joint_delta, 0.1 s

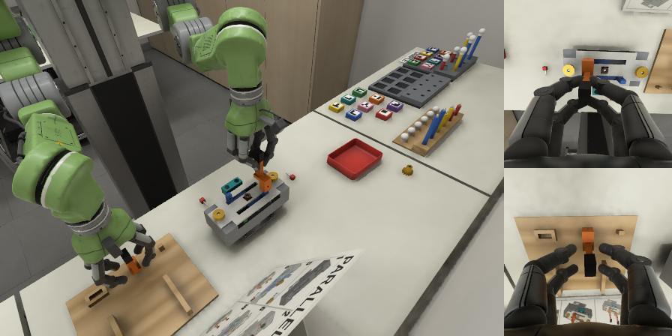R joints 5 -23 78 46 137 127 39, 478 -225 75, -1 4 -100, -2 100 4, 32, tips 18 -24 147, 18 24 147, -18 24 146, -18 -24 147. L joints -15 -14 79 48 121 145 -132, 500 86 163, 4 0 -100, 1 -100 0, 4, tips 18 7 146, 18 -12 146, -18 -5 145, -18 5 145. Torso joints 738. Base. Camera 857 -203 582, -56 45 -69, 66 75 -6

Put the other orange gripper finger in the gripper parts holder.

R500500500500500500500501t500500500i500500500m500500500r500500500 L495498553465465542471496t500478488i500532481m500527483r500473483 B500500500
